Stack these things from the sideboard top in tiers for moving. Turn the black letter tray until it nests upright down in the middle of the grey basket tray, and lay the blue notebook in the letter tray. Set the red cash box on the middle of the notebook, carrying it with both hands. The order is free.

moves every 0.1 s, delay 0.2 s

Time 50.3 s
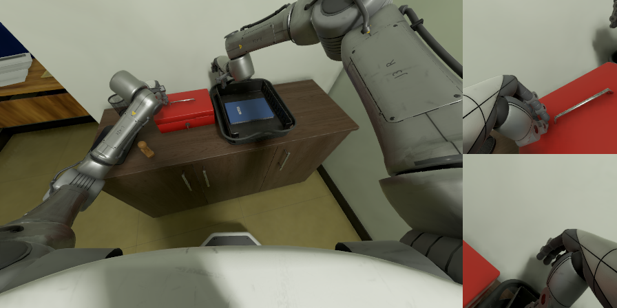C556 R486600432479588542462453579076t511504634i525597636m507597636r488598632e553519336 L425610400512596524525521405001t518456633i526439635m507439634r489439631e388606292

hold
Lt499505500
hold
Lt499505501
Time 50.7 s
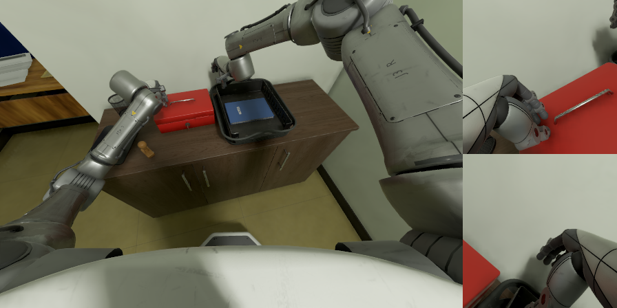C556 R486600432479588542462453579076t511504634i525597636m507597636r488598632e553519336 L425610400512596524525521405011t516462634i525434636m507434635r489434631e388606293

hold
hold
R495501494 L501492499t498509501i500496500m500496500r500496500
R487502489 L500484498t499508501i500498500m500498500r500498500
R477504483 L497476493502497501500t499506500i500496500m500495500r500495500
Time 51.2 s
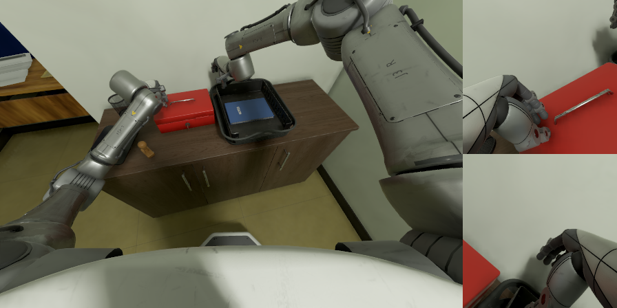C556 R486600432479588542462453579076t511504634i525597636m507597636r488598632e553519336 L425610400512596524525520405014t516464634i525434636m507434635r489434631e388606293

R471506479 L493474486504493501500t499504499i500494499m500493500r500493500
R475511481 L488482479507488502500t499505499i500491499m500491500r500490500
R483516486 L485493475508485503500t499508500i500489500m500490500r500490500
R492517493 L485500474508484503500t498509500i500489500m500490500r500490500
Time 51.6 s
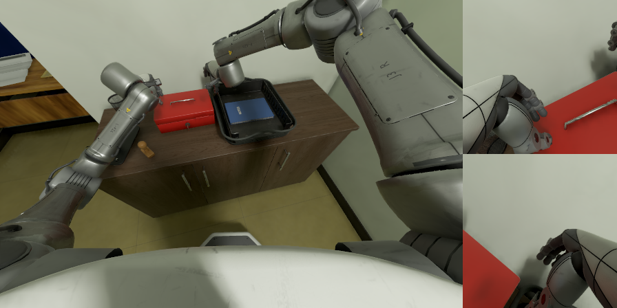C556 R475603425479588542461453579076t511504634i525597636m507597636r488598632e550520336 L422601396509595529531525408030t515473634i525428635m507427635r489426631e387604293

R497516497 L485501474508484503500t498510500i500489500m500489500r500489500
R497510498500500500500 L485501473508484503500t498511500i500489500m499489500r500489500e500514481
R494506496 L485501473508484503500t498511500i500489500m499489500r500489500e500513482
R489503495 L485502475507485503500t498510499i500490500m500490500r500491500e502512484
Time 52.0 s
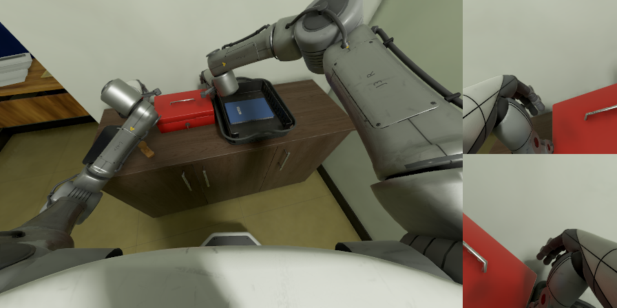C556 R472610423480588542461453580076t511505634i525597636m507597636r488598632e547526336 L415600386497591541550537422055t513485634i525413635m507413635r489413631e387611285

R485503494 L487504479506487502500i500494500r500494500e504511486
R481505492 L491509486504491501500
R479505492 L494512492502495501500t500501500
R476506491t500503501 L497509496
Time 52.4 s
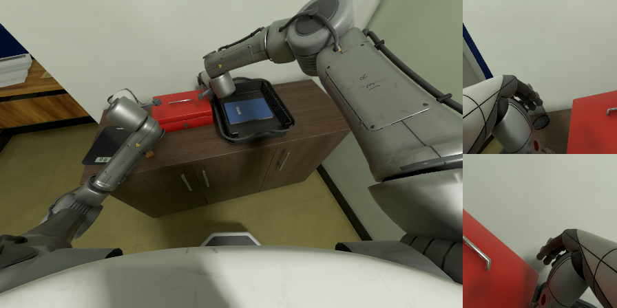C556 R469610423481589542460453579078t511503634i525597636m507597636r488598632e544527336 L408601377485586549563546438077t511496633i525402635m507402635r489402631e386616277

R475507490t501505501
R479507491 L497501499
Rt501508501
hold
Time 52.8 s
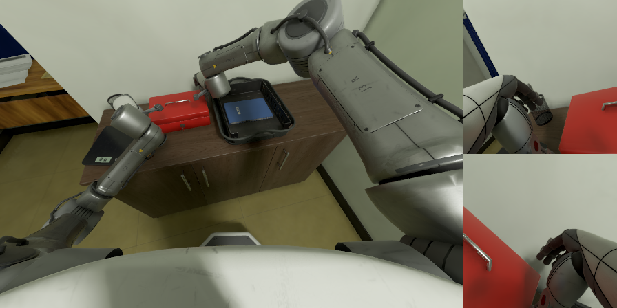C556 R464611422481589542459454579081t510500633i525597636m507597636r488598632e539527336 L407604375483586549565547440078t511496633i525402635m507402635r489401631e386618274

Rt501509501
R492505495t501509501 L501499500
Rt501509501
Rt501509501
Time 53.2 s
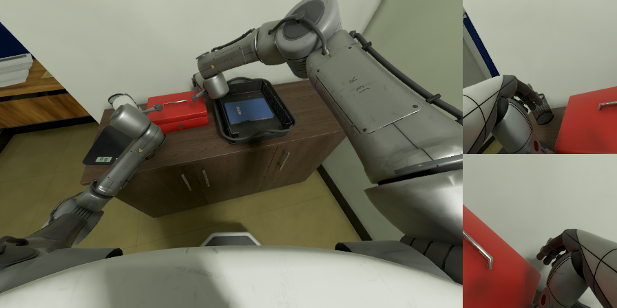C556 R463611421481589541459454579079t511502634i525597636m507597636r488598632e538528336 L406604376483586549565547440078t511496633i525402635m507402635r489401631e386618274

R494503497 L500500500
hold
hold
L500499499
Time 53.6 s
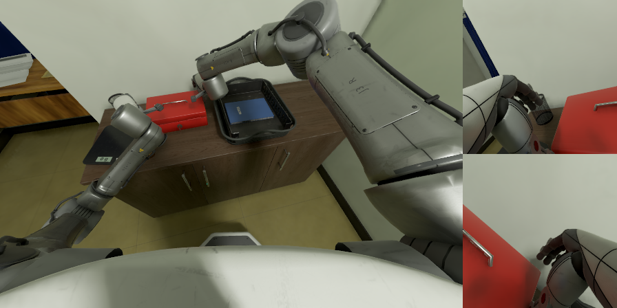C556 R462612421480589541460454579075t511506634i525597636m507597636r488598632e538528336 L407604376483586549564547440078t511496633i525402635m507402635r489401631e387618274

R497502499t501505500 L500499499500499500500t500499500i500501500m500501500r500501500
R500502500 L501501500499499501500
R504502501 L502503501497498503500
R505503505t501504500 L503506502494497506500
R505504509t500502500 L505509503492496508500
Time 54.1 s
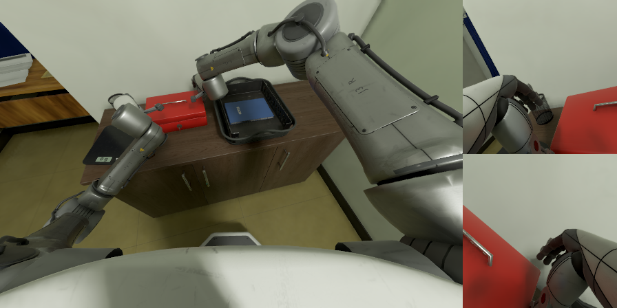C556 R463612421480589541460454579074t511507634i525597636m507597636r488598632e539529336 L407604376483586548565547440077t511496633i525403635m507402635r489402631e388618275

R503506510t500497500 L505513504491496508500
R502508509t499495500 L505516504492496507500e507497513
R501512505 L504519502495497505500
R500514501 L502520501
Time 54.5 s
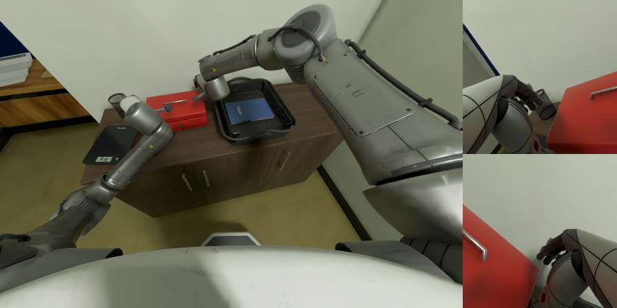C556 R464615424480589542461454580071t512509634i525597636m507597636r488598632e539532336 L408609377472588538563547438077t511496633i525403635m507402635r489402631e391617280

R501515498 L502522500
R501514498t500499500 L502522500
R501512498 L502519500
R500509498 L501515500
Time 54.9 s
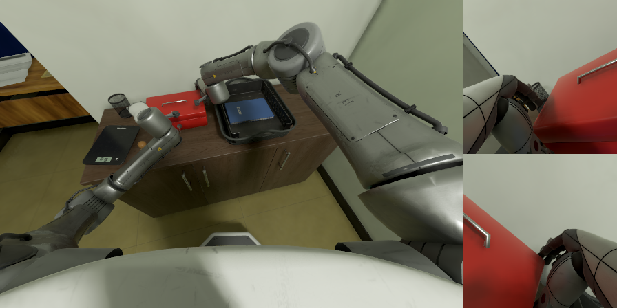C556 R464621426480589542461454580075t511505634i525597636m507597636r488598632e537538336 L409618378467588533563547438076t511496633i525403635m507403635r489402631e393619280

R501506498 L501510500
R501504498i500496501 L502505500i502505501
Ri500496501r500499500 Li502506501e497498502
Rt500504500i500494501m500499500r500496500 Li503507501
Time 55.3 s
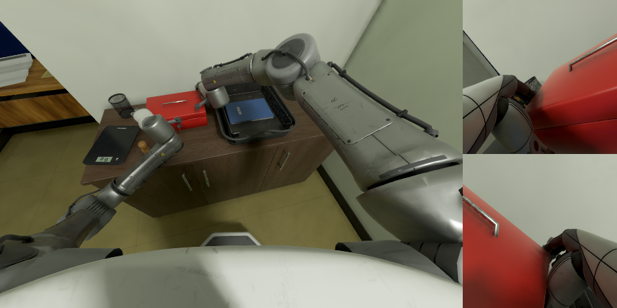C556 R464624426480588542462453580078t511505634i525601635m507597636r488598632e537542336 L409625378467588534563547439079t511496633i523398634m507403635r489402631e394621278

Rt500509500i500491501m499497500r500495500 Li503509501
Rt500512500i499489501m499496499 Lt500497500i502506501m500501500r500501500
R500502498499498500500t500513499i499487501m500496499 L502500500499501499500i501505501r500504500
R500501498497496501500t499509500i500489501 L502499499500501497500t500493500i501507501m500502500r500505500
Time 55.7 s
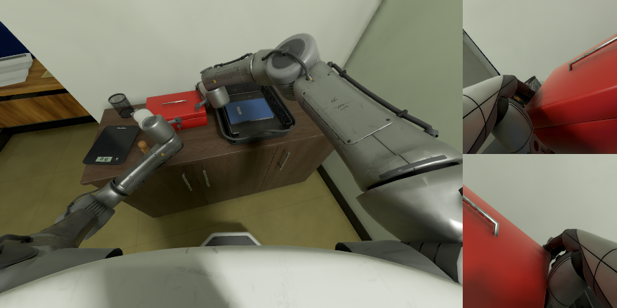C556 R464624426479588542462453580074t512508634i525602635m507596636r488594631e537542337 L409624378467588534564547439078t511495633i524399634m507403635r489402631e393620278

R499500499496494502500t498500500i500492501m500501500e499503501 L502498498501500495500t500488500i501510501m500503500r500504500
R499500500495492503500t498493500i500495500 L501497498502499493500t501484500i501513501m500504500
R499498500493490504500t498490499i501495500m500501500 L500495498503499491500t499504500i501506500m500502500r500499500
R498495501493488505500t499492499i501495500r500501500 L500494497503499490500t499508500i501504500
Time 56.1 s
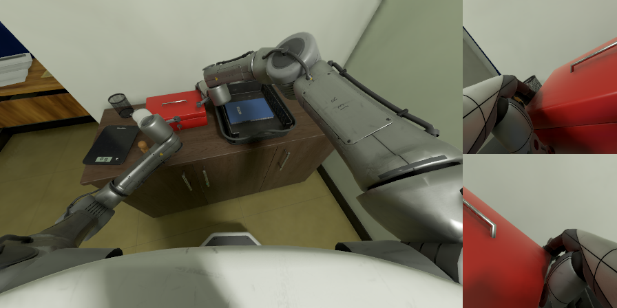C556 R463624426476589538459455579059t513519634i524597635m507592635r488593632e537542336 L409624378471589535566545440069t512488634i524401635m507405635r489407631e393621277

R497492501494489504500t499495500 L500493497503499491500t499509500
R498493500494490503500i501498500 L500494497503499492500t499503500
R499494499495493503500i500500501e490513496 L500495498503499494500i500499500
R500497499497496502500t500502500i500498500m500499500r500499500e497514499 L500496499502499496500t500498500i500502500m500501500r500501500e501501499
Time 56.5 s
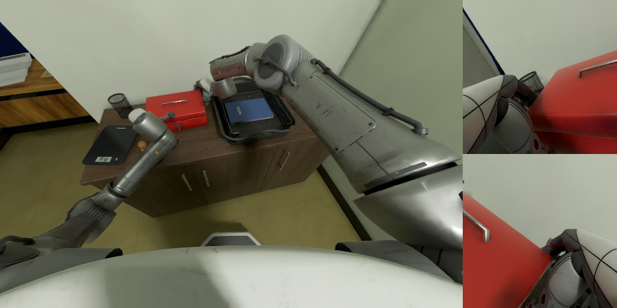C556 R462623427466591525449460576068t512509634i525592635m506593635r488594632e529541334 L409623377482591538573538443068t512492634i525408635m507407635r489406631e394622274

R501498498499498501500t501505500i500496500m500495501r500495500 L501497500501499498500t501495500i500504500m500505500r500505500e501500502
R500499496i500497500 L502499502
R499499494500500500500t500505500m500499500 L503499503t500499500i500501500m500501500
R498498493t501511499i499495499m500499499r500495500 L504499503t500494500i500504500m500501500r500505500
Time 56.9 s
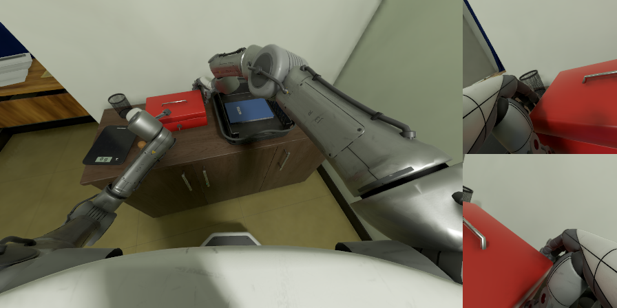C556 R460622426461591517444463574065t512510634i525590635m506592635r488592632e527544333 L409622377488591540576534445065t512491634i525410635m507408635r489408631e395623274

R497498492t501517498i499491499m500497499 L504499503t501489499i500507500m500502500r500505500
R494499491t501516499 L506498504t501488499i500508500m500503500
R492498489t501514499i500491500m500497500r500497500 L508498506t500490500i501507500r500502500
R489498488t500510499i501493500m500499500 L510499507t500495500i502506500m500500499
